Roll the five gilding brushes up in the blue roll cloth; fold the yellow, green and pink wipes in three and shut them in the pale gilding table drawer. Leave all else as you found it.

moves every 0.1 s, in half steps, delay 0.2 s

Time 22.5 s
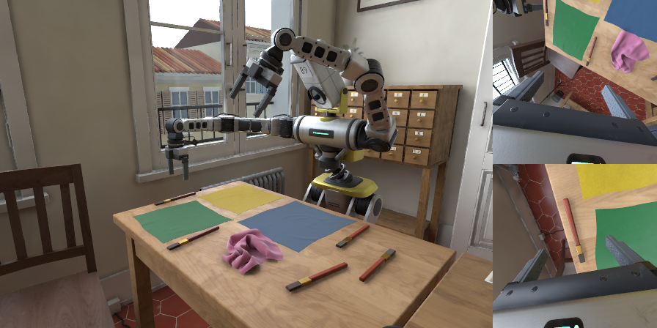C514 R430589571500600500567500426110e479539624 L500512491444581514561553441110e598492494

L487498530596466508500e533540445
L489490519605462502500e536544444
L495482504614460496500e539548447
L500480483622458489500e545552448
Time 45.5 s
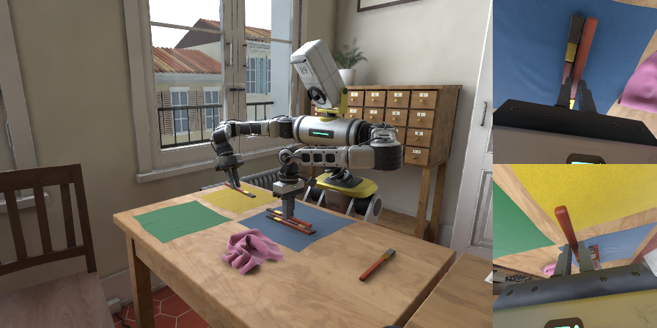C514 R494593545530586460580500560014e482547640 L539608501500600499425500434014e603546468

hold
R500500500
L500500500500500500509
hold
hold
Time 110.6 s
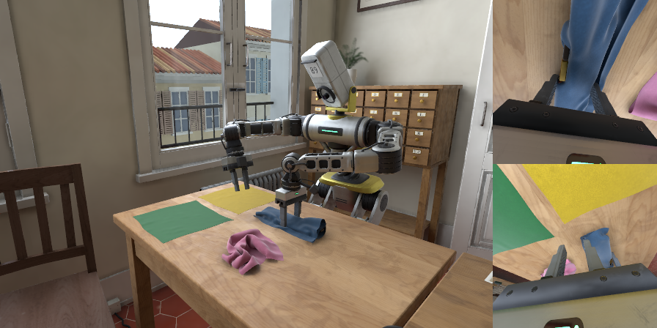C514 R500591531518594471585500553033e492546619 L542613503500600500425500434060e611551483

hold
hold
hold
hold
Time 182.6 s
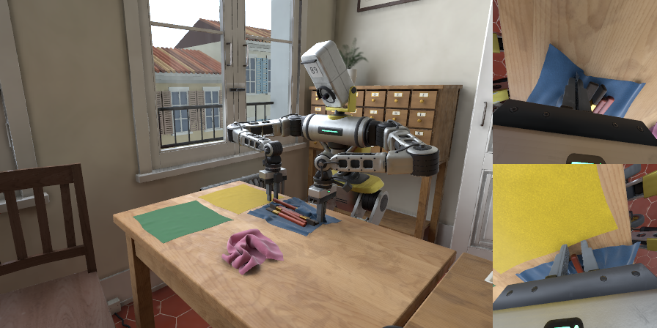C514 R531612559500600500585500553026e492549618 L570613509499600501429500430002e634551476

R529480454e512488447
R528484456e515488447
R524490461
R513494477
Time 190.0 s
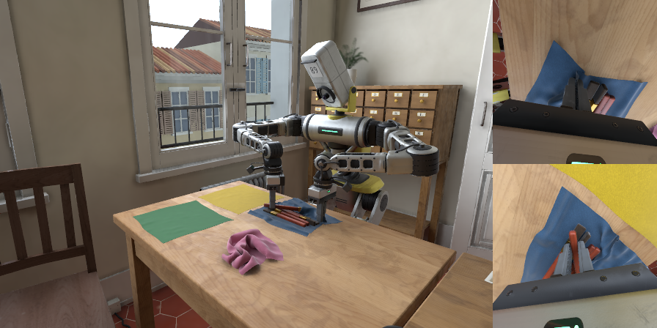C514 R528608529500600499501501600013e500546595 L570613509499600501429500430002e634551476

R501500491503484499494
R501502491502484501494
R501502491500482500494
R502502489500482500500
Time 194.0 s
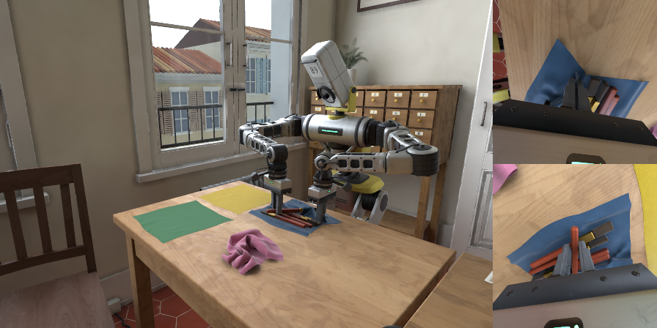C514 R531608517500600499452501588016e506547585 L570613509499600502429500430002e634551476

hold
hold
hold
hold
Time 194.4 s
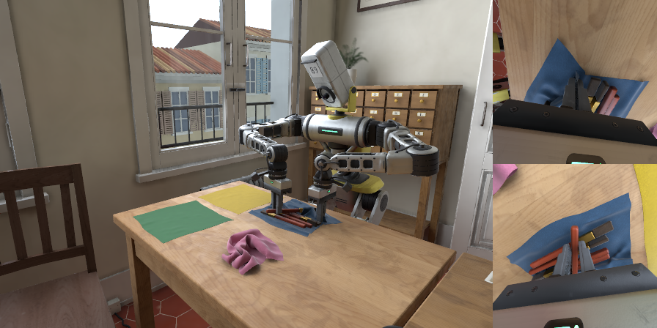C514 R531608517500600499452501588016e506547585 L570613509499600502429500430002e634551476

hold
hold
hold
hold
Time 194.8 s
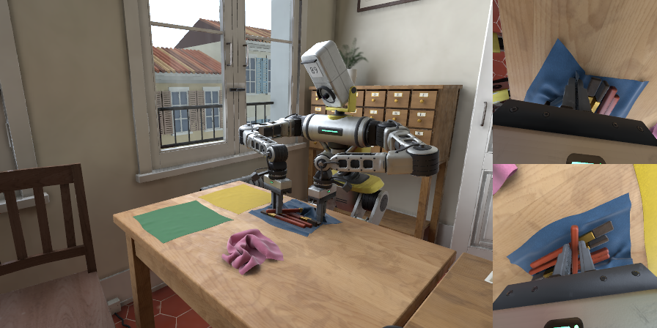C514 R531608517500600499452501588016e506547585 L570613509499600502429500430002e634551476

hold
hold
hold
hold
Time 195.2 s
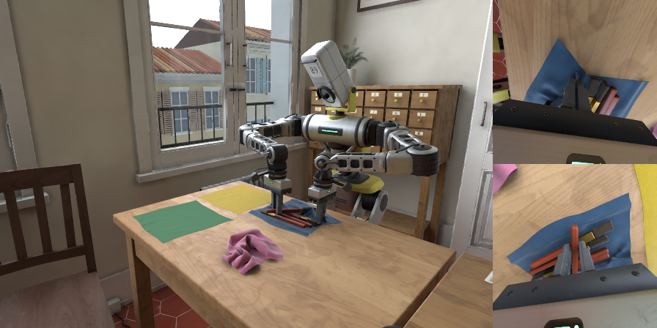C514 R531608517500600499452501588016e506547585 L570613509499600502429500430002e634551476

hold
hold
hold
hold
hold
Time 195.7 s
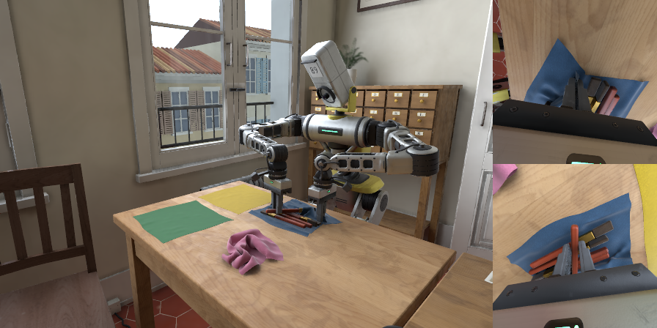C514 R531608517500600499452501588016e506547585 L570613509499600502429500430002e634551476

hold
hold
hold
hold
hold
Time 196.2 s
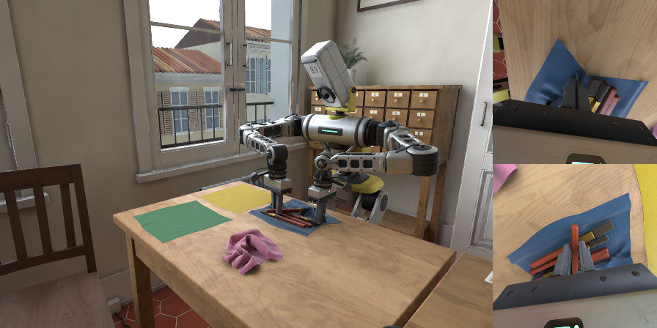C514 R531608517500600499452501588016e506547585 L570613509499600502429500430002e634551476

hold
hold
hold
hold
hold
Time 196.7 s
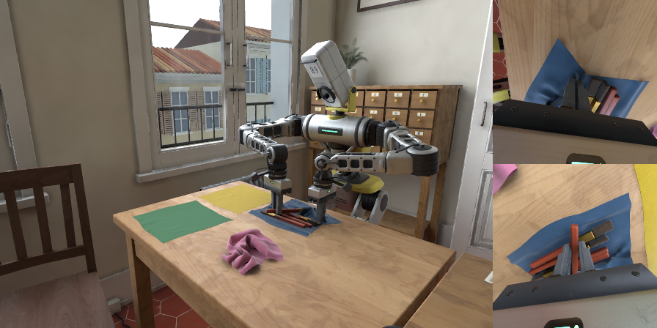C514 R531608517500600499452501588016e506547584 L570613509499600501429500430002e634551476

R497500505500500500500
R494500508500502500500
R493502510503506499500
R492502512503506499500
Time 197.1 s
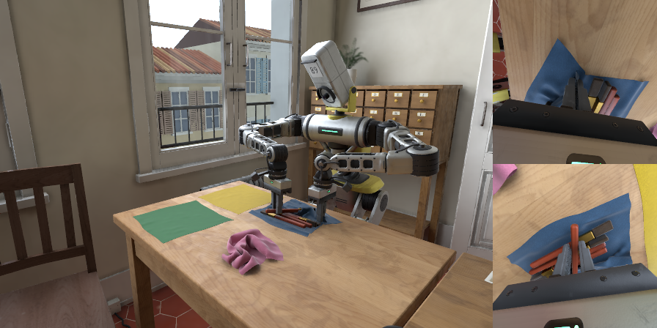C514 R531608517500600499453501589016e506547585 L570613509499600502429500430002e634551476

R492500512502506501500
R492500512502508501500
R492502512502508501500
R493502514500506500500
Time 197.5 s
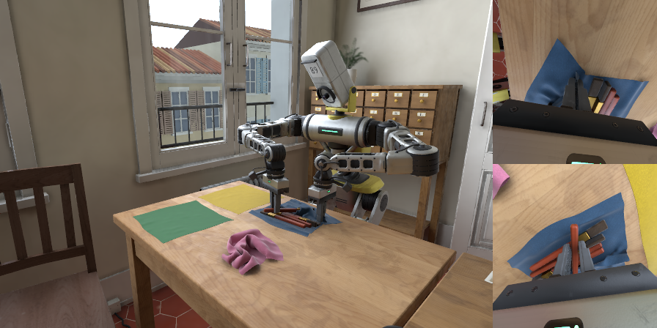C514 R529608519500600499460501591015e505547587 L570613509499600502429500430002e634551476

R493502514500506500500e492494512
R494502513503506499500
R494502513503508499500
R493502514502508501500
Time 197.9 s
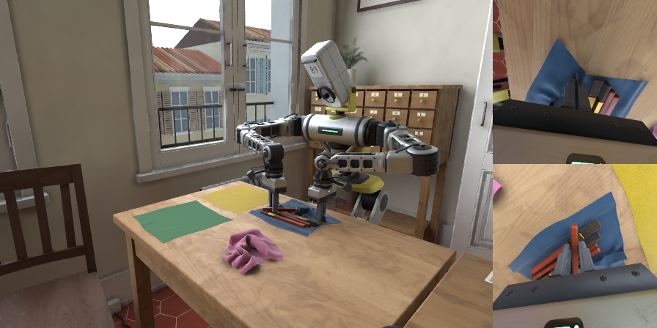C514 R528608521501600499466501594015e503546589 L570613509499600501429500430002e634550476

R493500514502506501500
R493500514502506501500
R493500514502506501500
R494500515502506501500
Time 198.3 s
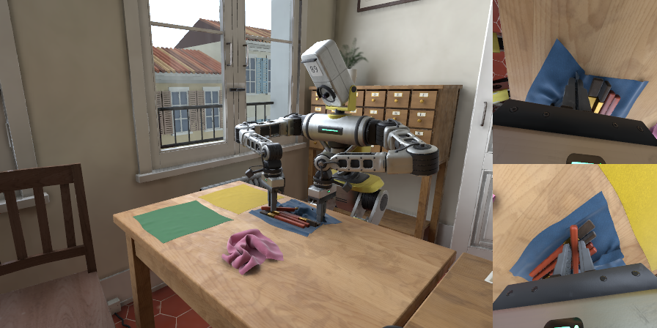C514 R527608523501600499473501596015e502546591 L570613509499600502429500430002e634550476

R494502515502506501500
R494502513502506501500
R494500513503506499500
R494500515503508499500
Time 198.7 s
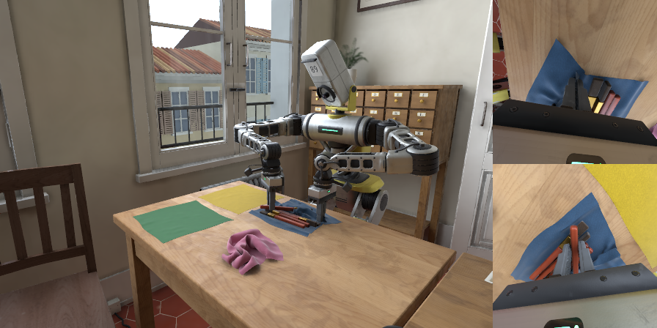C514 R526608525500600499480501598015e500546594 L569613509499600502429500430002e634550476

R494502515502508501500
R493502514502506501500
R494500515502506501500
R494500515502506501500
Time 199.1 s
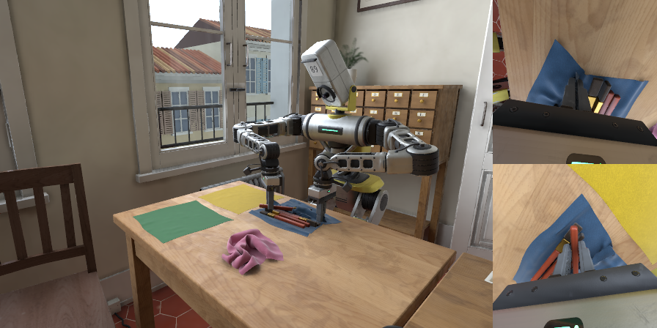C514 R525608528501600499488501599015e499546596 L569613509499600502429500430002e634550476

R493500514502506501500
R494500515502506501500
R494500515502508501500
R493500517503508502500
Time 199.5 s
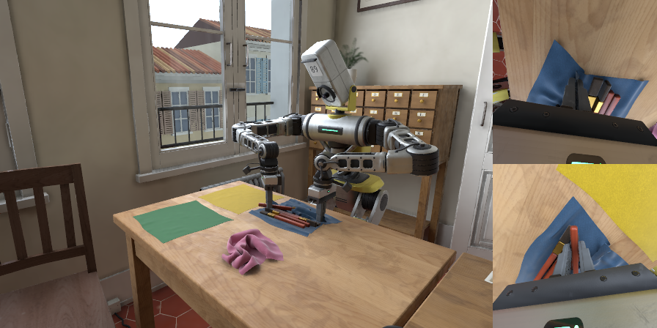C514 R525608530501600498495502600015e498546598 L569613509498600502429500430002e634550476

R491500516504506501500
R491500516502506501500
R491502516502508501500
R493502517503508502500
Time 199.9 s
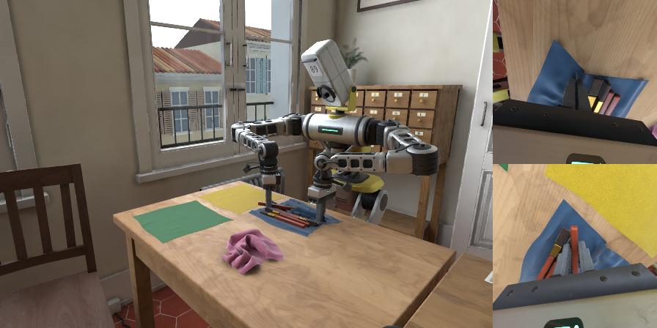C514 R524608532501600499502501600015e497546600 L569613509498600502429500430002e634550476

R493500517503506502500
R491500516502506501500
R491500516502508501500e495492511
R490500518503508502500
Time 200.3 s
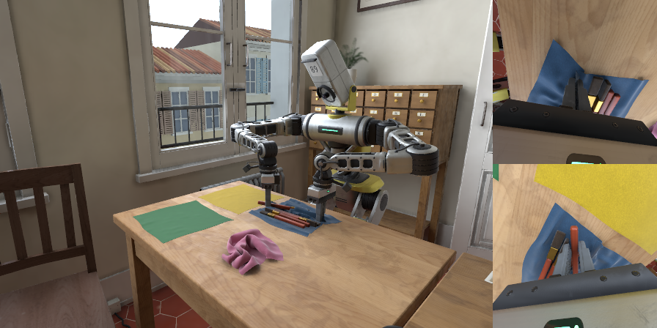C514 R524608535501600499509501600015e496547602 L569613510498600502429500430002e634550476

R490500518503508502500
R490500518503508502500
R489500519503508502500
R489500519503508502500
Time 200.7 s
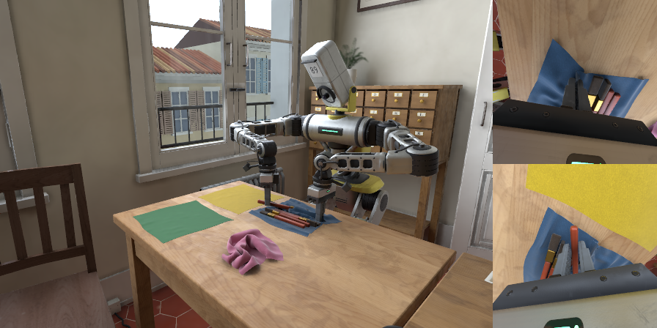C514 R524608537502600498517501599015e495546604 L569613510498600502428500430002e634551476

R489500519502508504500
R490500518502508504500
R501500496501496498500 L500500500500500500500
R501500491501492498500
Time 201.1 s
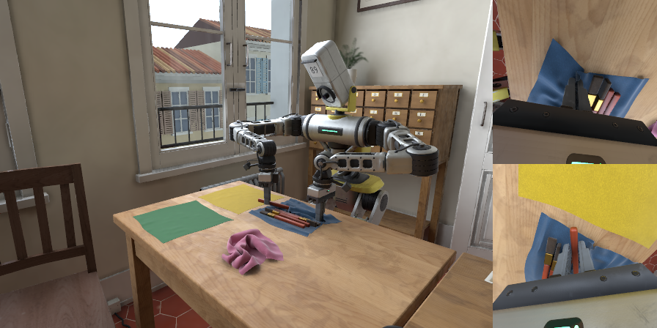C514 R524608539501600498524502597015e495546607 L569613510498600502428500430002e634551476

R497500501502496501493
R497500505502498501493
R497500505502498501493
hold
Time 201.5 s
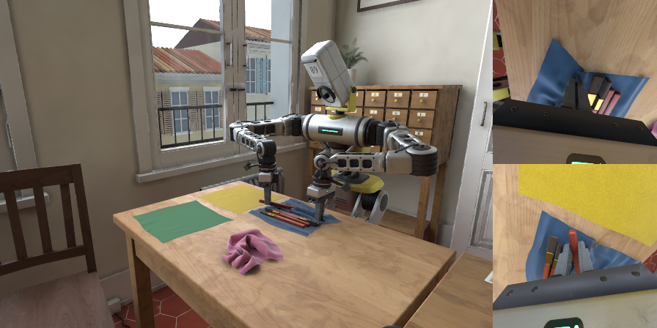C514 R524607538502600498523502597013e495546606 L568613510497600502428500430002e634551476

hold
hold
hold
hold
hold
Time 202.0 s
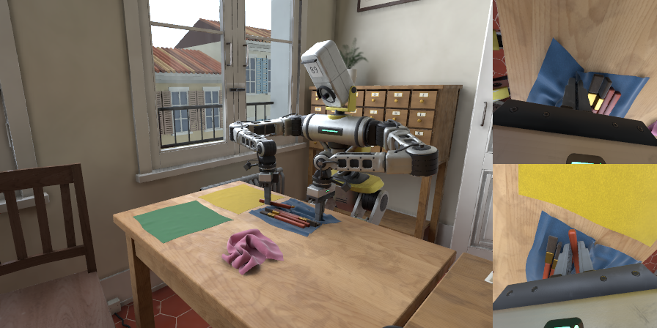C514 R524607538502600497523502597013e495546606 L568613510497600502428500430002e634551476

hold
hold
hold
hold
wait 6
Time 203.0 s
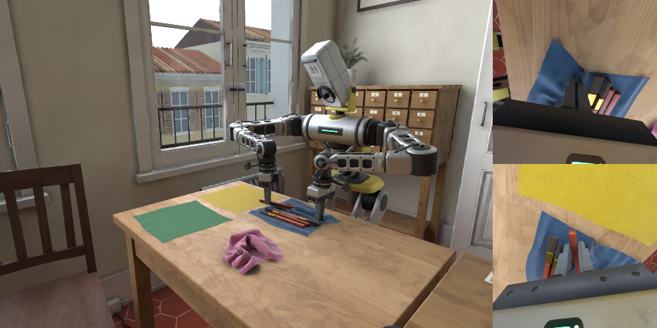C514 R524607538502600497523502597013e495546606 L568613510497600502428500430002e634551476

hold
hold
hold
hold
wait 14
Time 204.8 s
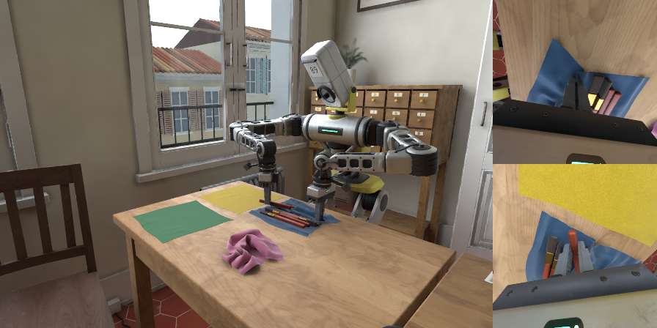C514 R524607538502600497523502597013e495546606 L568613510497600502428500430002e634551476

hold
hold
hold
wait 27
R500502507502500501500
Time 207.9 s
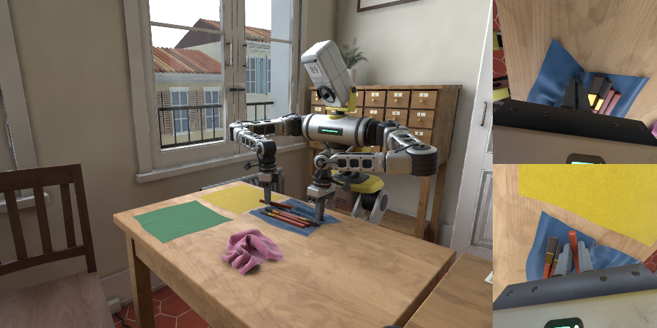C514 R524607538502600497523502597013e495546606 L568613510497600502428500430002e634551476

R505502511503504502500
R508502513503510502500
R510500517503512502500
R512502521503514502500
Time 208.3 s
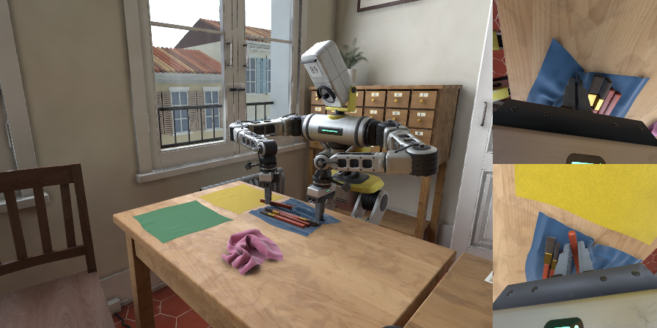C514 R526608539502600498528502596012e495546606 L568613510497600502428500430002e634551476

R514502519503516502500
R516502519504516501500
R516502519504516501500
R516502516503518502500
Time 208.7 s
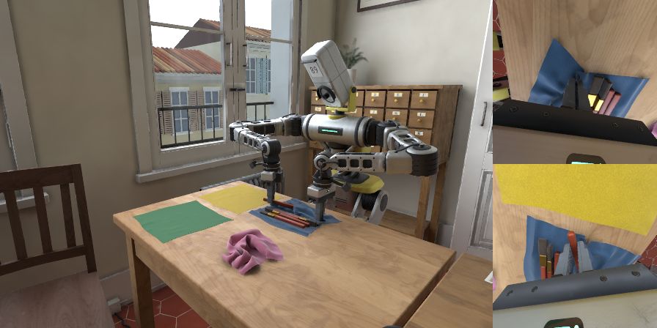C514 R529608543501600499540500592012e495546607 L569613510498600502428500430002e634551476

R517502514502518501500
R520502514502516501500
R518502512502518501500
R519502511502518501500
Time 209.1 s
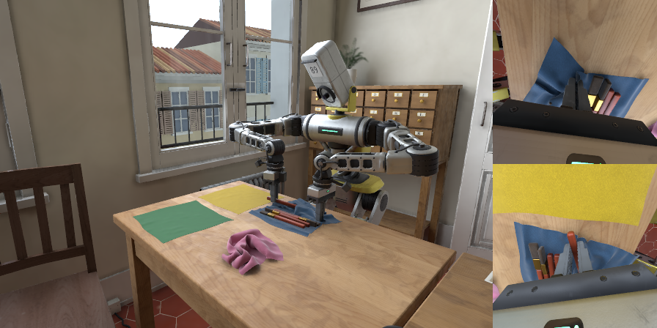C514 R533608546500600500552500585011e495547607 L569613510498600502428500430002e634551476

R519502511500518500500e501498498
R518502512500518500500e501498498
R518504512500518500500e501502498
R516506509500516500500e502506497
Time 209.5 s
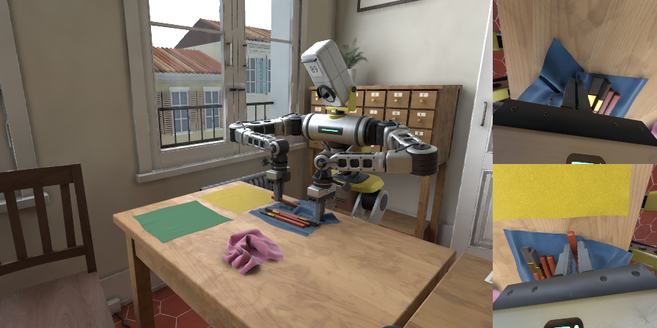C514 R537608549500600501564500577011e495547607 L569613510497600502429500430002e634550476

R513508506502512501500e501504496
R508514506e501504496
R503514502
R502508501500500500500
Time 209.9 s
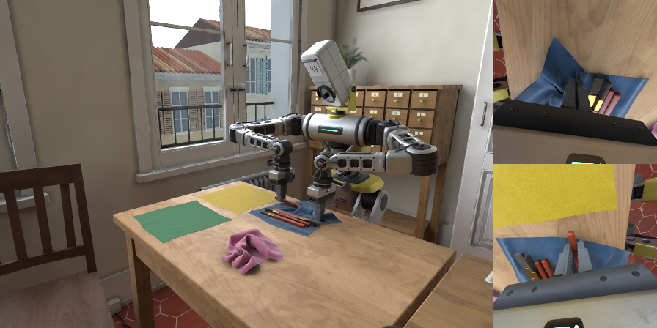C514 R539610551500600501571500571011e495548607 L569613510498600502428500430002e634551476

hold
hold
hold
R500502500502500501514
hold
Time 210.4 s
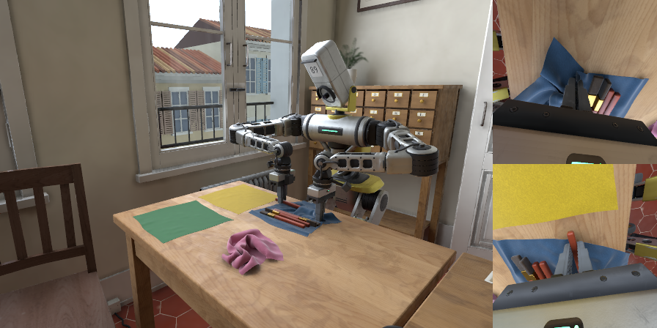C514 R540611551500600500571500571011e495549607 L569613510498600502428500430002e634551476

hold
hold
hold
hold
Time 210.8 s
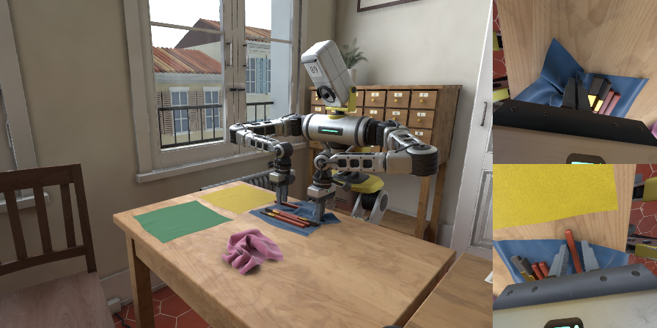C514 R540612551500600501571500571025e495549606 L569613510498600502428500430002e634551476

R513486485
R529474469
R537476460
R536482462
R524490475
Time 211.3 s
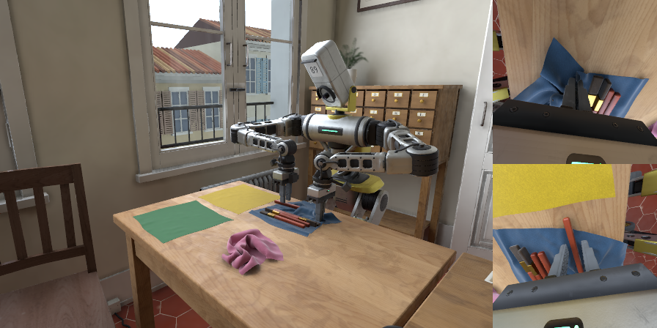C514 R545608545499600501571500571025e498547599 L569613510498600502428500430002e634551476

R508496491
hold
hold
L500500500500500500520
hold
